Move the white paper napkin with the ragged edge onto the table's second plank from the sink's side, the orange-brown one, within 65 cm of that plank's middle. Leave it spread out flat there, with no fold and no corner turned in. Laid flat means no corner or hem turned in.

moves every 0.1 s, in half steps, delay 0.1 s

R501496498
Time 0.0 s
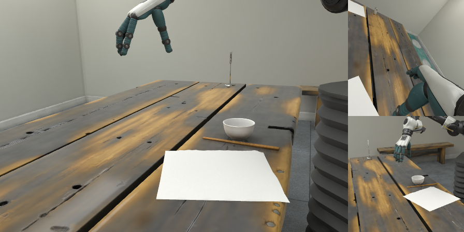C515 R484512451500600500407500462096t515488623i521606624m504606625r487607622l472604602e565439512

R503500497
R508510498502496500500
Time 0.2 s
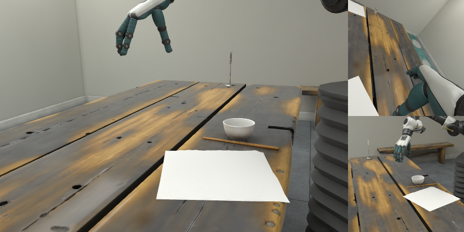C515 R484512451500600500407500462096t515488623i521606624m504606625r487607622l472604602e565438512

R514528497501490498500
R519550495503484495500
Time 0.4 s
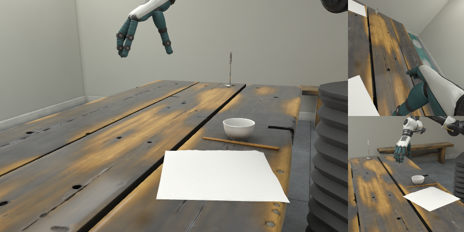C515 R485514451501600501408501460096t515488623i521606624m504606625r487607622l472604602e565439512

R529570493503480495500
R539588492504474493500
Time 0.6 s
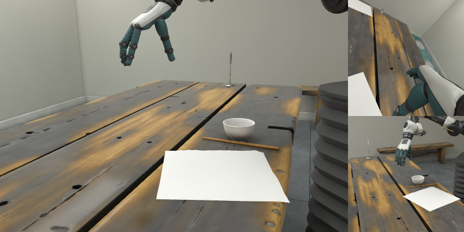C515 R487520451503600502411503455096t515488623i521606624m504606625r487607622l472604602e564442513

R551600491502470493500
R564608490502466493500
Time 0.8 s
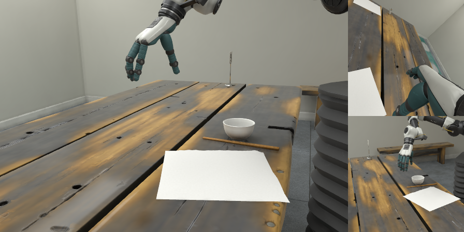C515 R491529450505600503416506447096t515488623i521606624m504606625r487607622l472604602e562449516

R573612488501466496500
R581612488499464496500
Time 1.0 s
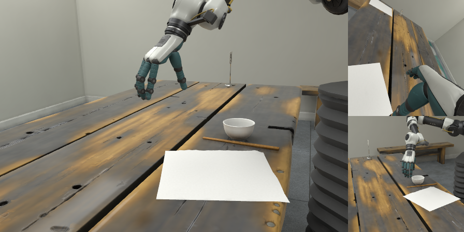C515 R497541449507600504423508437096t515488623i521606624m504606625r487607622l472604602e562458519

R587606486498464499500
R594598487496466499500
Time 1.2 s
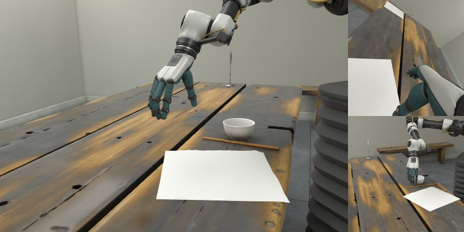C515 R506552448507600505431508428096t515488623i521606624m504606625r487607622l472604602e563468522

R596588486494468501500
R592574487493472504500
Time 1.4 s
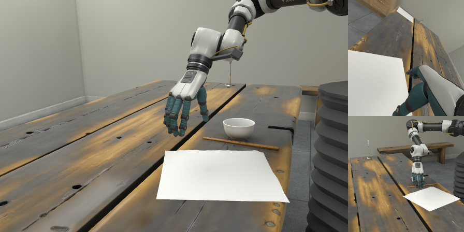C515 R515562447507600504440507420096t515488623i521606624m504606625r487607622l472604602e567478525

R586562489493476506500e562574517
R578550491495480505500e557554513
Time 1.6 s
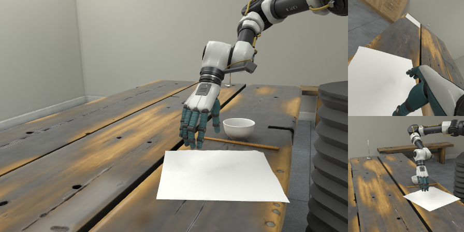C515 R524570446504600502448504414096t515488623i521606624m504606625r487607622l472604602e574489528

R568540491495482505500e551540508
R556530492495488505500e551538506
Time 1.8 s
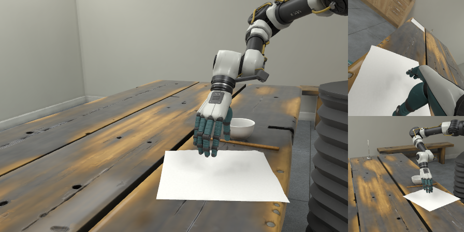C515 R532575445502600500454501411096t515488623i521606624m504606625r487607622l472604602e580495529

R544520493497492503500
R532512494499494502500
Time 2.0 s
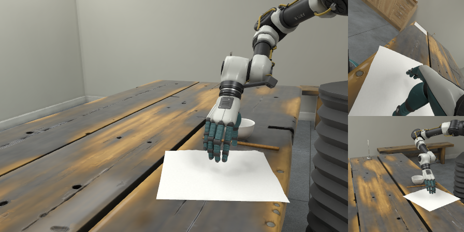C515 R537578445500600499458499409096t515488623i521606624m504606625r487607622l472604602e586499530

R517506496
R507502496500498500500
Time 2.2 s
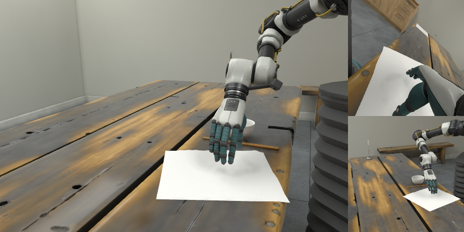C515 R540579445499600498460498409096t515488623i521606624m504606625r487607622l472604602e591503530

R501500498
hold
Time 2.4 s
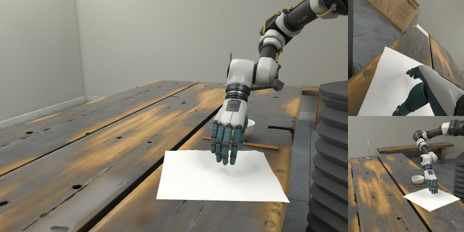C515 R540579445499600498460498408096t515488623i521606624m504606625r487607622l472604602e591503530

hold
hold
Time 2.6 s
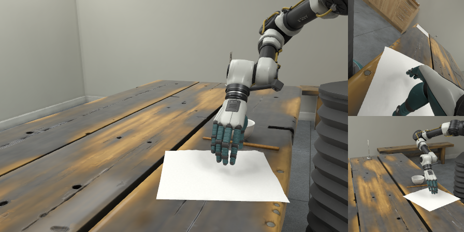C515 R540579445500600498460498408096t515488623i521606624m504606625r487607622l472604602e590502530

hold
R499498496
R500496494
hold
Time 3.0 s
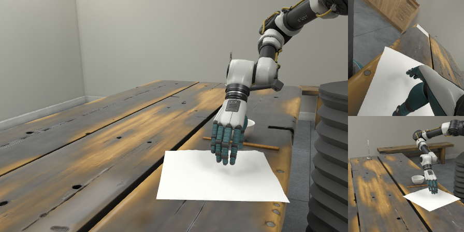C515 R540579445500600498460498408096t515488623i521606624m504606625r487607622l472604602e590502530

hold
hold
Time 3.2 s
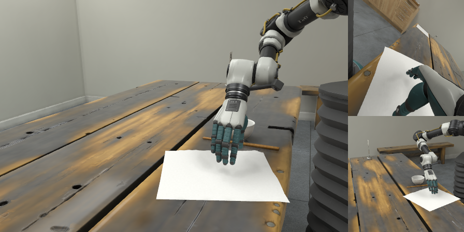C515 R540579444500600498460498408096t515488623i521606624m504606625r487607622l472604602e591503530

R500512498
R500524498500500502500
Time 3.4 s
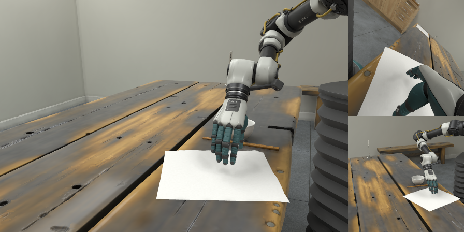C515 R540579444500600498460498408096t515488623i521606624m504606625r487607622l472604602e591503530

R500522494
hold
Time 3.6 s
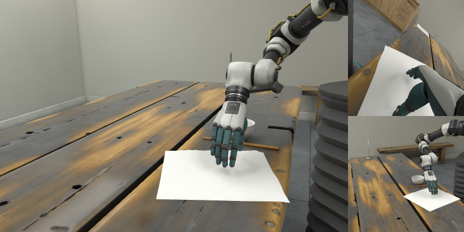C515 R540581445499600498460498408096t515488623i521606624m504606625r487607622l472604602e598513527

hold
hold
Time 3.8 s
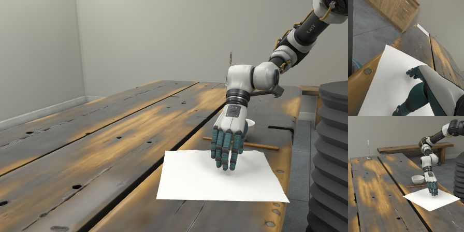C515 R540582444499600498460498408096t515488623i521606624m504606625r487607622l472604602e602518525

R501500498
R502504500501500498500
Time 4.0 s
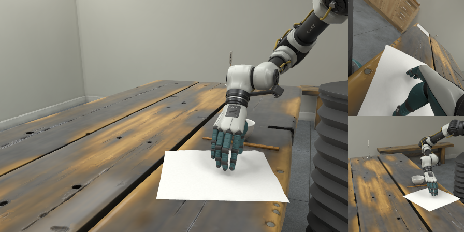C515 R540583444499600498460498408096t515488623i521606624m504606625r487607622l472604602e602518525

R502508500
R500510498
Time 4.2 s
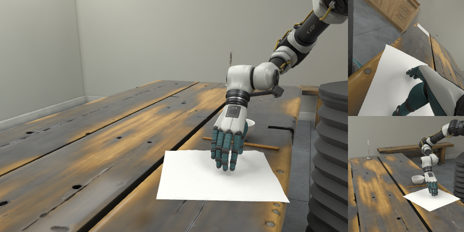C515 R540583444499600499460498408096t515488623i521606624m504606625r487607622l472604602e602519524

R499510496
R500510498
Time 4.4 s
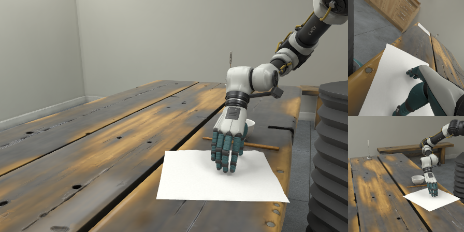C515 R540584445500600499460499408096t515488623i521606624m504606625r487607622l472604602e604521523

R501510498
R502498500
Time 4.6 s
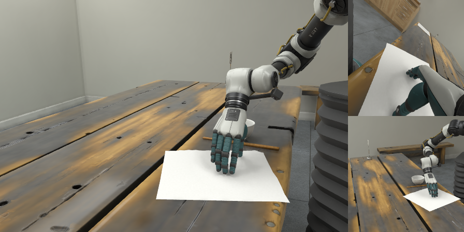C515 R540585444499600498460498408096t515488623i521606624m504606625r487607622l472604602e605524522

R500496500
hold
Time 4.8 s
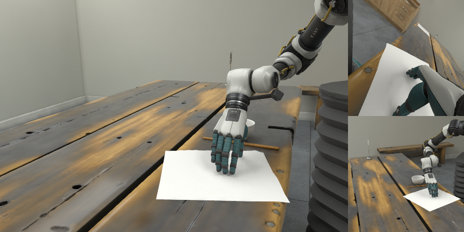C515 R540585444499600499460499408096t515487623i521606624m504606625r487607622l472604602e605523522

hold
hold
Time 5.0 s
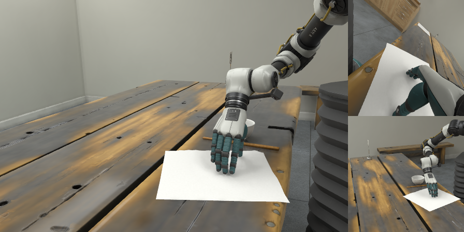C515 R540585444500600499460499408096t515487623i521606624m504606625r487607622l472604602e605523522

hold
R502500500500500500500
R500502500
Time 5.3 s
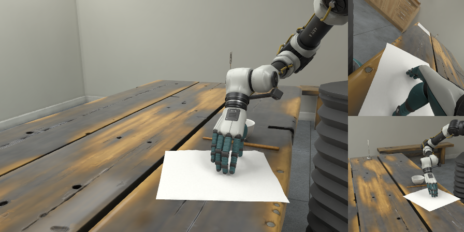C515 R540585444500600499460499408096t515487623i521606624m504606625r487607622l472604602e605523522

R490504502
R477502506
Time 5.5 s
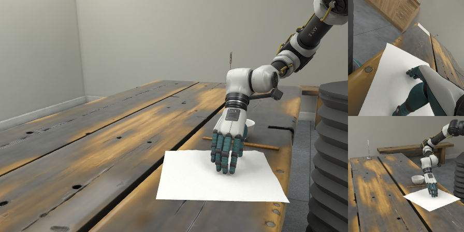C515 R540585445499600498460498408096t515487623i521606624m504607625r487607622l472604602e605522523

R456502513500502500500
R435502518
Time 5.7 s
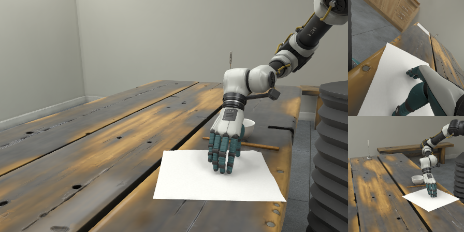C515 R537585445499600498460498408096t516487623i521606624m505607625r487607622l472604602e603522523

R417502523502504500500
R405502526502504500500
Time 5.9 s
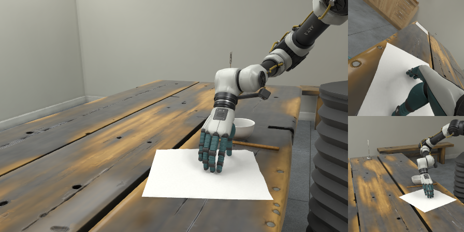C515 R530585447499600498459498409096t516487623i521606624m505607625r487607622l472604602e599521523

R400502529500504500500t498502501
R400502529500504500500m499499501
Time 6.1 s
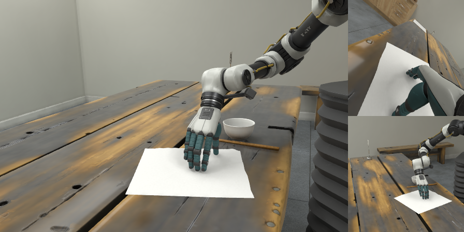C515 R521585450500600498458498409096t516487623i521606624m505607625r487607622l472604602e594524521

R414502526
R431502519502504500500m498499501
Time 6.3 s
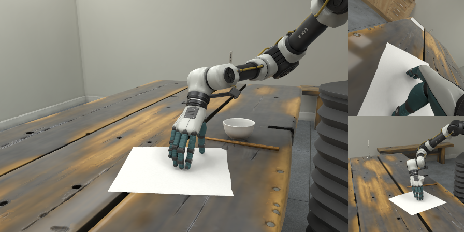C515 R511585453500600498457498410096t516487623i521606624m505607625r487607622l472604602e589527517

R452502514t498502501
R468500510500504500500
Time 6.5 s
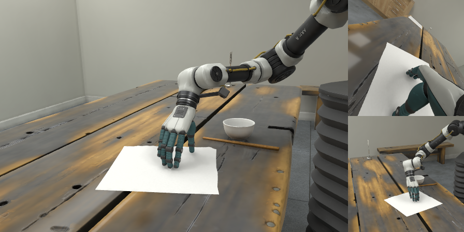C515 R505585455500600498456498410096t515488623i521606624m504607625r487607622l472604602e586530514

R479486507500504500500
R477472508502508501500m499498500
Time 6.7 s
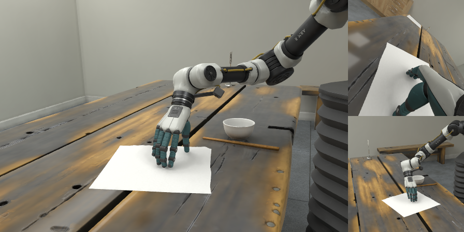C515 R502585456500600498455498411096t514488623i521606624m503607626r487607622l472604602e584532512

R449474517502518501500m500499500
R420486528500528500500t501499500m501500500
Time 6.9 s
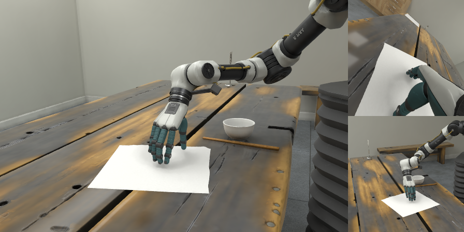C515 R499582457499600499452498412096t514489623i521606624m503605626r487607622l472604602e582530512

R415500530500530500500
R428506524500524500500
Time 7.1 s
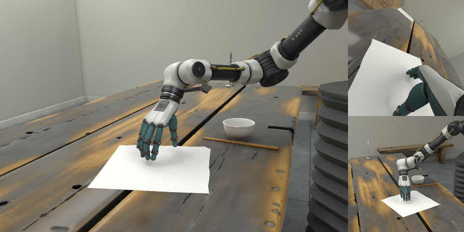C515 R490582460500600498443498418096t514489623i521606624m503606626r487607622l472604602e579532509

R458516515500514502500
R481518507500508502500
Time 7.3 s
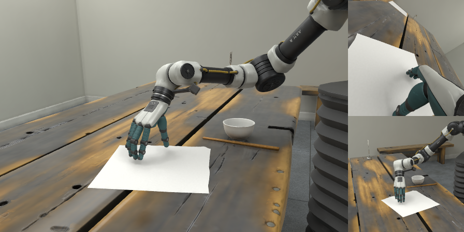C515 R483583462500600498437498422096t515488623i521606624m504606626r487607622l472604602e575535504

R499512502
R502502500
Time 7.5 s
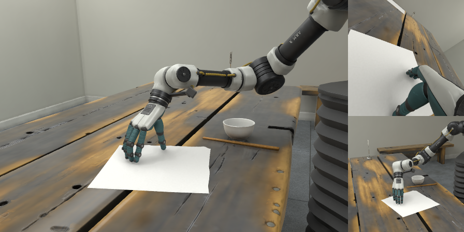C515 R482585463499600498436498424096t515488623i521606624m504606626r487607622l472604602e574537502

Rm500501500
hold
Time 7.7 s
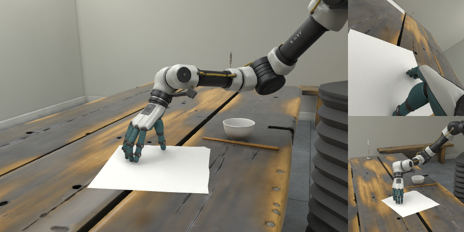C515 R482585463499600498435498424096t515488623i521606624m504606626r487607622l472604602e574537501

Rm500501499
R497502503t501500500
R487500505
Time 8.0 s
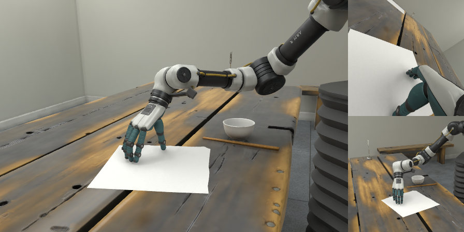C515 R482585463499600498435498424096t515488623i521606624m504606625r487607622l472604602e574537501

R470500514500504500500
R452500522500508500500t499500500
